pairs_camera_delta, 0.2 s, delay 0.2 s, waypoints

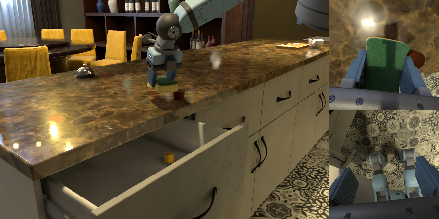R 509 -298 1015, 1 95 32, 100 -3 7, 94. L -12 -93 947, -15 80 59, 89 -15 43, 52. Camera 284, -1 -95 -32

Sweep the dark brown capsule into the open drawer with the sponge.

R: position x=+0 y=+0 z=+0 | L: position x=+32 y=-29 z=+85 rotation rx=-0.1 ry=+12.3 rz=+4.2 grip=-2
